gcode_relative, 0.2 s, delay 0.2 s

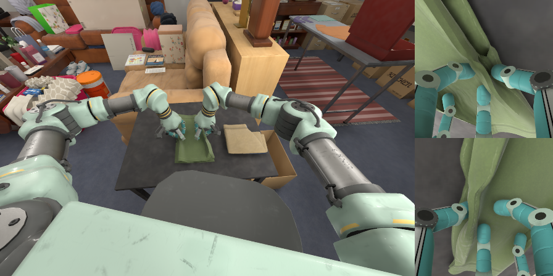R 516 133 20, -6 25 -96, -25 93 26, 27, tips 0 -20 146, 19 11 147, -19 11 147. L 492 226 21, 7 -26 -96, -25 93 -27, 23, tips 0 19 145, 17 -10 146, -17 -10 145. Base. Camera 98 16 564, 59 11 -80, 19 -98 0

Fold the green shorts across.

T1 G91 G1 X-0.4 Y1.6 Z0.3 A0.6 B0.1 C0.0 S0.0
T1 M100 (thumb) 0.0 10.2 -5.3
T1 M100 (index) -12.1 -6.8 -7.8
T1 M100 (middle) 12.5 -7.2 -7.8
T2 G91 G1 X0.8 Y-1.8 Z-0.1 A-0.8 B-0.1 C0.0 S0.0
T2 M100 (thumb) 0.0 -4.6 -2.4
T2 M100 (index) -3.8 2.0 -2.2
T2 M100 (middle) 3.9 2.7 -1.6
